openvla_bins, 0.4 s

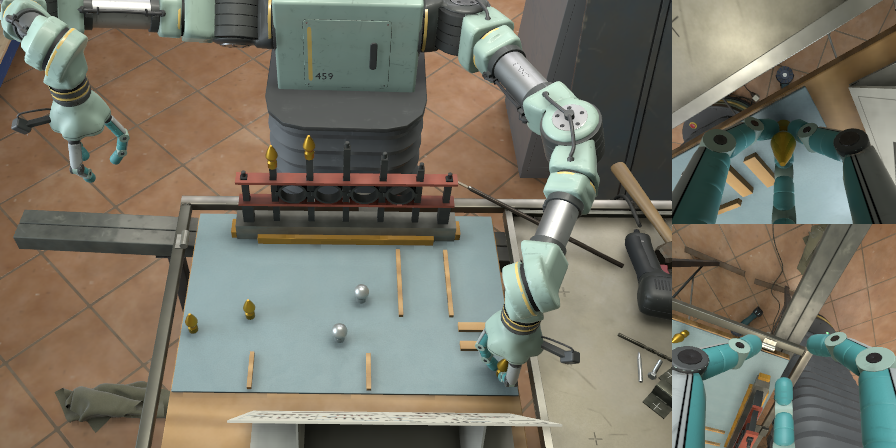R -412 -106 1307, 0 64 77, 14 -76 63, 46, tips 0 -31 146, 27 16 146, -27 15 146. L 280 241 1276, 0 64 77, -1 77 -64, 11, tips 0 13 147, 12 -7 147, -12 -7 146. Base. Camera 1186, 0 -64 -77

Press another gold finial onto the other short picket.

128 128 128 128 128 128 82 128 128 128 128 128 128 128 128 128 124 92 102 128 128 128 41 128 115 119 113 137 113 143 136 113 128 128 128
